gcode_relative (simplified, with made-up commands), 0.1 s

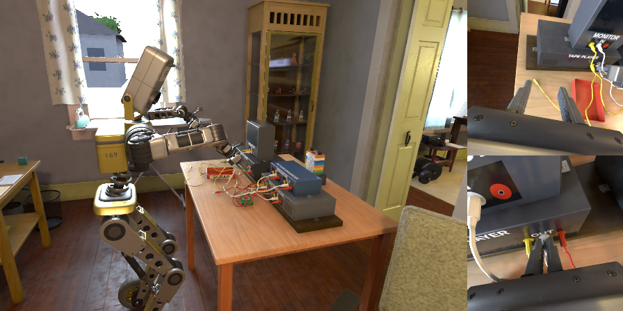R 587 75 862, 67 -4 -74, -5 -100 0, 8. L 454 366 999, 74 -20 -64, -26 -96 0, 47. Base. Camera 26 -1261 1409, 33 89 -31, 94 -34 2

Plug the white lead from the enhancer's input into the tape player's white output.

T1 G91 G1 X0.0 Y0.0 Z0.0 A0.0 B0.0 C0.0 S0.0
